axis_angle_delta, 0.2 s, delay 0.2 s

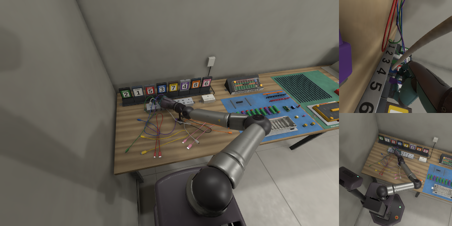R 674 44 61, 94 -2 -33, 6 99 13, 2, tips 15 35 106, 18 58 108, 7 45 62, -10 44 56, -22 41 51. Base. Camera 15 138 765, 60 -12 -79, -19 -98 0

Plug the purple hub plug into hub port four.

position: -0.1 -0.2 0.5; rotation: -0.38 0.78 0.51 1.0; gripper: 0.0; thumb: 0.6 2.2 -1.4; index: 0.5 -2.2 -1.6; middle: 0.0 0.0 0.0; ring: 0.0 0.0 0.0; little: 0.0 0.0 0.0
base: 0.0 0.0 0.0
